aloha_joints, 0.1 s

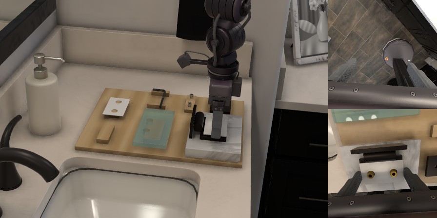R joints 15 121 -60 134 -40 -2 151, 220 -431 61, 0 0 -100, -63 -78 0, 89. L joints 7 138 18 128 -71 51 142, 344 296 351, 0 0 -100, 0 -100 0, 110. Torso joints 836. Base. Camera 897 430 697, -46 -74 -49, -86 51 3
[0.116, 2.407, 0.306, 2.236, -1.233, 0.882, 2.483, 1.00, 0.270, 2.117, -1.042, 2.335, -0.698, -0.039, 2.631, 0.81, 0.836, 0.000, 0.000, 0.000]

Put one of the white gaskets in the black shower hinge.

[0.116, 2.407, 0.307, 2.237, -1.233, 0.882, 2.483, 1.00, 0.265, 2.105, -1.042, 2.328, -0.698, -0.046, 2.630, 0.78, 0.836, 0.000, 0.000, 0.000]
